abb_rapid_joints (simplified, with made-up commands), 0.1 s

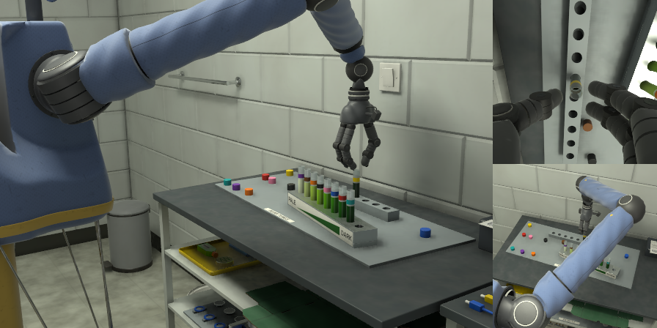R joints 118 33 -128 89 -69 24 -32, 859 -287 146, -1 0 -100, -100 9 1, 32, tips 0 -28 177, 15 27 179, -15 26 178. Torso joints 628. Camera -297 -1522 523, 52 83 -22, 84 -54 -3
MoveAbsJ [118.4,33.2,-127.6,89.3,-69.5,23.6,-32.3], v10, fine, tool0;
g_MoveTo 31.6;
Set_thumb [0.0,-27.7,176.7];
Set_index [15.2,26.7,178.6];
Set_middle [-15.2,26.1,177.9];
Set_torso [628.1];

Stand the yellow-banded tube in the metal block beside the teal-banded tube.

MoveAbsJ [118.3,33.2,-127.6,89.3,-69.4,23.5,-32.2], v10, fine, tool0;
g_MoveTo 29.8;
Set_thumb [0.0,-25.3,176.7];
Set_index [15.2,23.7,178.5];
Set_middle [-15.2,23.6,177.9];
